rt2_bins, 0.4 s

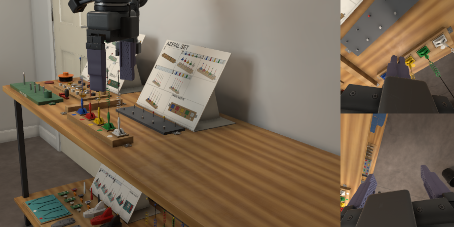R 522 -226 1100, 0 0 -100, 0 -100 0, 94. L 214 384 966, 0 0 -100, 15 -99 0, 4. Base. Camera 928 -904 1268, -38 88 -29, 92 40 2

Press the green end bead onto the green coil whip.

0 128 128 128 128 128 128 0 130 71 168 128 128 128 255 128 128 128
